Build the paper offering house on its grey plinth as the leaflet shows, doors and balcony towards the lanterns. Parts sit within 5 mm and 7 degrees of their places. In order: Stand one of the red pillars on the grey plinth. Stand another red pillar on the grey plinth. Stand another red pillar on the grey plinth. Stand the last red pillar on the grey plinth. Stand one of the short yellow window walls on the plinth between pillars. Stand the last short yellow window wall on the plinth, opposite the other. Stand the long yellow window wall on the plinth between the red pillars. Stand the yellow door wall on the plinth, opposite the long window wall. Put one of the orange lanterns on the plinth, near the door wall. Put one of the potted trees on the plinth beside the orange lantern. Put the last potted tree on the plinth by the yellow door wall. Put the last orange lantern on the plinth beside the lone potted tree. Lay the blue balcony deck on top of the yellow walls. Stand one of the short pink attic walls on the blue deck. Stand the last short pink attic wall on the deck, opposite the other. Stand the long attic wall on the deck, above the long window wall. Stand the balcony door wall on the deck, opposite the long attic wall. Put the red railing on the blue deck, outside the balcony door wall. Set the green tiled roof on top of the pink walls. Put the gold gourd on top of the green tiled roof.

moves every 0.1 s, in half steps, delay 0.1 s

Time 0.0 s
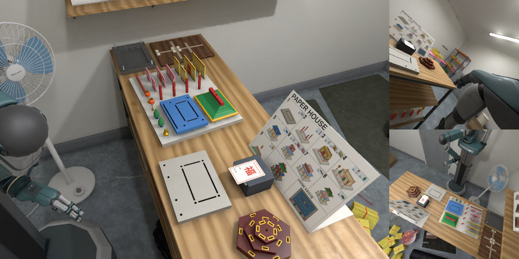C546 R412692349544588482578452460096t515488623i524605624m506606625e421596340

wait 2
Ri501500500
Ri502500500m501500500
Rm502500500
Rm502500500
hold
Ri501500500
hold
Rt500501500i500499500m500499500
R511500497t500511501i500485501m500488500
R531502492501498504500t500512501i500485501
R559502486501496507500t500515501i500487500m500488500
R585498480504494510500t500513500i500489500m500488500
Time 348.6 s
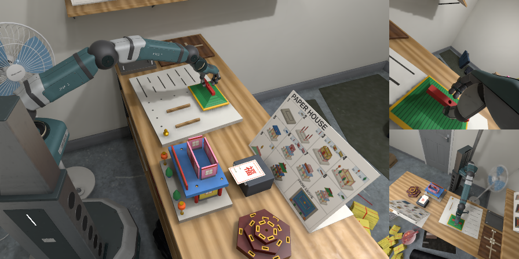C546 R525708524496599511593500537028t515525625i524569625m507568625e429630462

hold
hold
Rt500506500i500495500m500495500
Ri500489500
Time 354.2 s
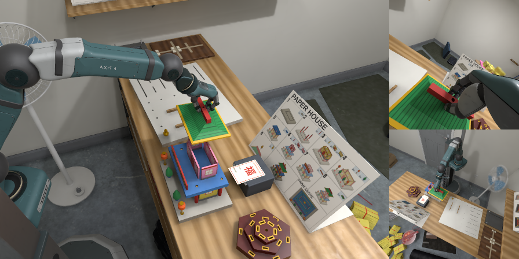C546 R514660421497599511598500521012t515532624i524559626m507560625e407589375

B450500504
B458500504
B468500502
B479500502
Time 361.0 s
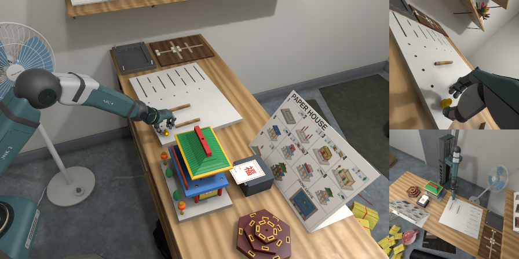C546 R476719458505600506570492571030t515524624i524570626m507570625e410608387

R500526500
R500514500
R500504500
hold
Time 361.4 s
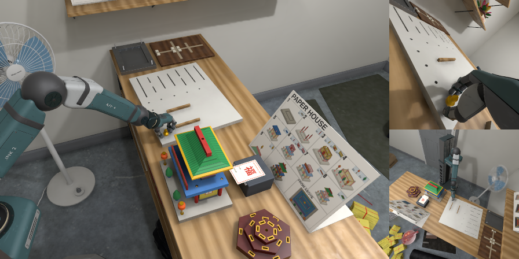C546 R476722459506600506570492571030t515524624i524570626m507570625e411610388

Rt500505500i500494500m500495500
hold
Ri500494500m500495500
Rt500504500i500495500m500495500
Rt500504500
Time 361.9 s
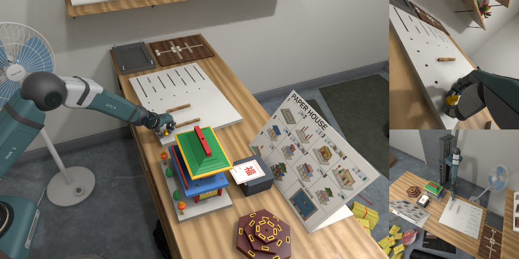C546 R476722459506600506570492571020t515529624i524564626m507564625e411610388

Rt501500500i500498500m500499500
Rt501503499i499497499m500499499
hold
Rt500506499i500496499m500497499
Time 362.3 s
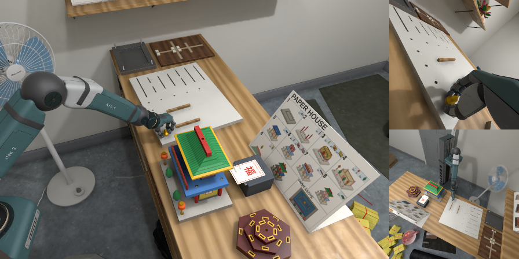C546 R476722459506600506570492571019t515529624i524562626m507563625e411610388

Rt500505499i500496499
hold
hold
R500484500
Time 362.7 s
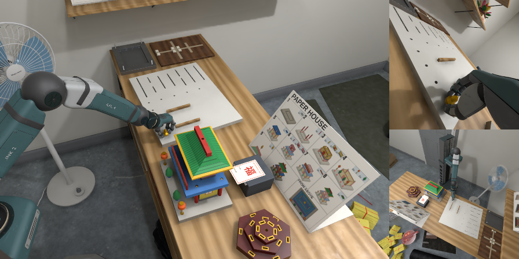C546 R476722459506600506570492571018t515530624i524561626m507563625e411610388

R500466500
R500446497
R501430496
R507410490500502500500
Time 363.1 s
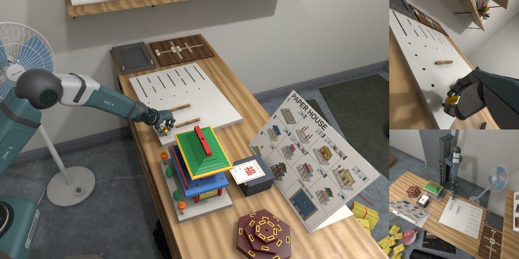C546 R476714458506600506570492571018t515529624i524561626m507562625e408604384

R511398483500504500500
R516396473500506500500
R521402465499506501500
R528408455499508501500
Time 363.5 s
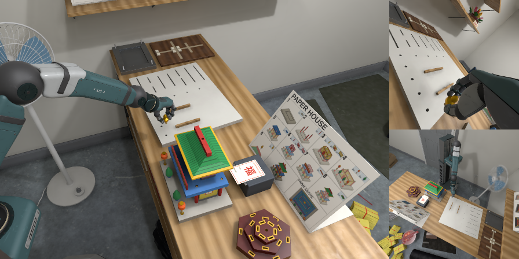C546 R478693454506600506572491569017t515529624i524561626m507562625e403594376

R534414446500510500500
R540422435500514500500
R543428429499514501500
R548438424499516501500
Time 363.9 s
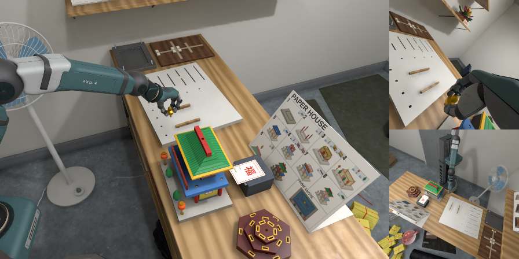C546 R486675442506600505578492562017t515529624i524561626m507562625e399587367

R551444421500516500500
R553448417500516500500
R553452414500518500500
R554456412500518500500
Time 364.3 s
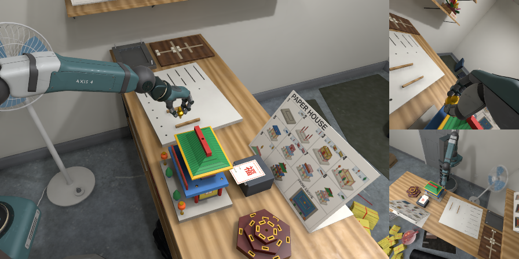C546 R496663425507600505585492552017t515529624i524561626m507562625e399584359

R555460411500518500500
R555472411499518501500
R551488415500516500500
R538510439499512499500
